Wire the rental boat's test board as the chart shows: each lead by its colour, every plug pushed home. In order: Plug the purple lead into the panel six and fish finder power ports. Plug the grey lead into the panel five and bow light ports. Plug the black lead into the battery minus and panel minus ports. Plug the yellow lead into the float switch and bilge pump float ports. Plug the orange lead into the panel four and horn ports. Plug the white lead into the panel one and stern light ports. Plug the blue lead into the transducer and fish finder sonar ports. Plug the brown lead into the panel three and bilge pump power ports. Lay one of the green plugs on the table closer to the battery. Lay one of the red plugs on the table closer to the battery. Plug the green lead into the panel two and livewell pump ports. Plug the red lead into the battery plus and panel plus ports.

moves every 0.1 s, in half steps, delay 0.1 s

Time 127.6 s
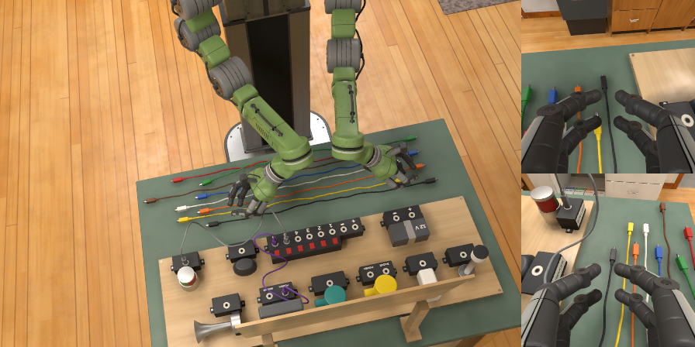C560 R456858422433570477467500594015t518484647i518515646m482516647r482484647e455814501 L575858442571571502503500400015t518515647i518484647m482484646r482515646e534817518

R449526488495512525500 L549526508504488474500
R451530490492514528500 L547528506503486471500
R460532492491514529500 L537530506503486471500
R470532495492512528500 L527530505503488471500
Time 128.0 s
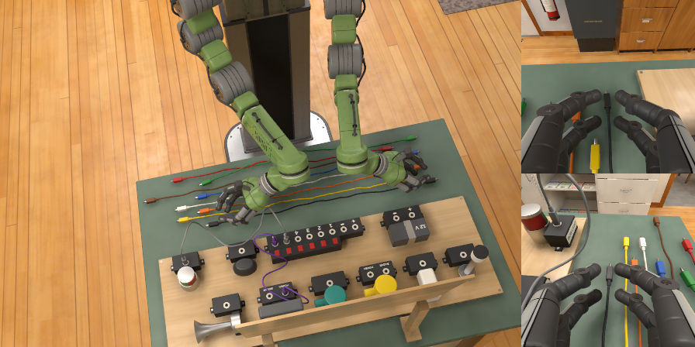C560 R445863420420557480475499597015t518484647i518515646m482516647r482484647e455816497 L585863443581557510512501401015t518515647i518484647m482484646r482515646e535820514

R482526500495510522500 L516526503502490476500
R490518502494506516500 L507518504501494483500
R496512502 L502512504499498492500
R499508502499500502500 L500508503
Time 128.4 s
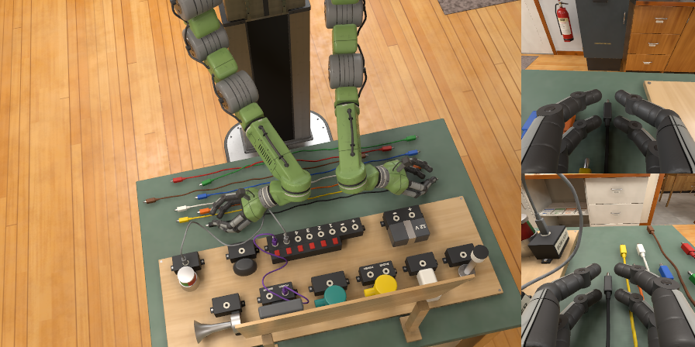C560 R440868419410541484483500598015t518484647i518515646m482516647r482484647e459818491 L590868444589542518519501402015t518515647i518484647m482484646r482515646e535821507

R500504503 L499504502
hold
hold
Rt500503500i500498500m500497500r500503500 Lt500497500i500503500m500502500r500498500
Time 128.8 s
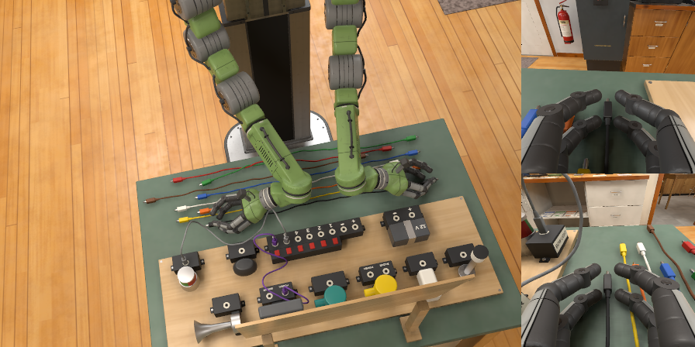C560 R440870419410541484483500599015t518484647i518515646m482516647r482484647e459818491 L590870444590541518519500402015t518515647i518484647m482484646r482515646e535821507

Rt500506500i500495500m500495500r500505500 Lt500495500i500505500m500504500r500495500
Rr500506500 Lt500495500i500505500
Rt500506500i500495500m500495500r500506500 Lt500495500i500505500m500504500r500495500
Rt500506500i500495500m500495500r500506500 Lt500495500i500505500m500504501r500494500
Rt500505500i500495500m500495500r500507499 Lt500495500i500505500m500504500r500494499
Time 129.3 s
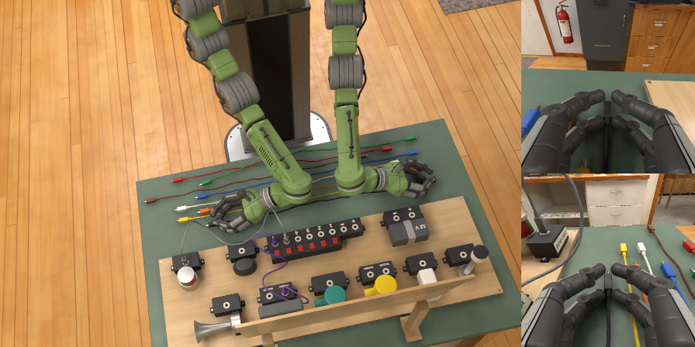C560 R440870419410541484483500598004t518491647i518511646m482511647r482488647e459818491 L590870444590541517519500402005t518510647i518489647m482488646r482513647e535821507

Ri500495500m500499500r500502499 Lt500496500i500505500m500505500r500493499
Rt500504498i500495498m500494498r500508497 Lt500497498i500505498m500506498r500493497
R499498502t500515491i500480488m500478488r500524487 L499500504t500494497i500509496m500509496r500489496
R502492501t500510495i500487493m500485493r500517492 L497494503t500497498i500505497m500506497r500493497
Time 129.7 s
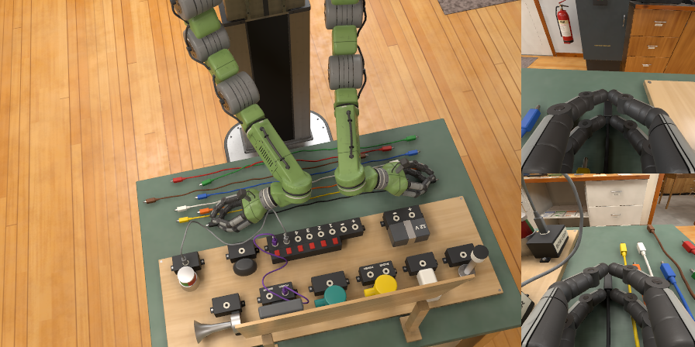C560 R440870419410541484483500598000t518494647i518507647m482509647r482490648e459818491 L590869444590541517519500402000t518506647i518493647m482490647r482510648e535821507

R504480501t500520488i500472483m500470482r500531481 L495482503t500493497i500509495m500510495r500489495
R507464504501494493500t500530479i500459468m500457467r500544466 L492464501499506507500i500510495m500512495r500488495
R510450506503488484500t500533476i500456463m500454462r500547461 L487450500497512516500t500492496i500511495m500513494r500487494
R512442508506484481500t500532476 L486442501497516521500t500491496i500513494m500514494r500485493
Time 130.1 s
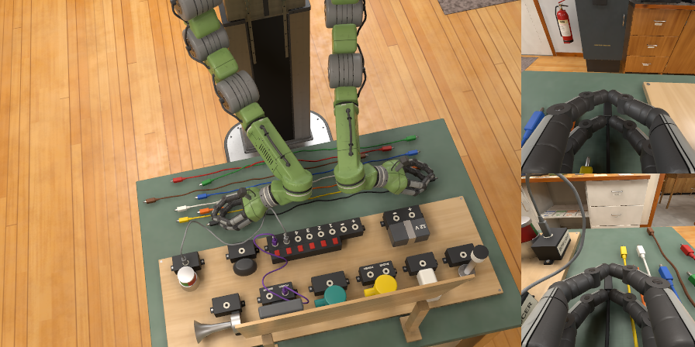C560 R442866419411543483481500598000t518497646i518506646m482508646r482492647e458817493 L589866444589543516518500402000t518505646i518494646m482491647r482509647e535821509

R512442505506482481500 L487442502499518520500t500490495i500514493m500515493r500484492
R509450502504484483500 L490450499499516517500t500490495i500515493m500516493r500483492
R507464501503488487500 L493464499498512514500t500489495i500516492m500517492r500482492
R504480501504494493500t500531477 L496480499t500488494i500518491m500518491r500482491
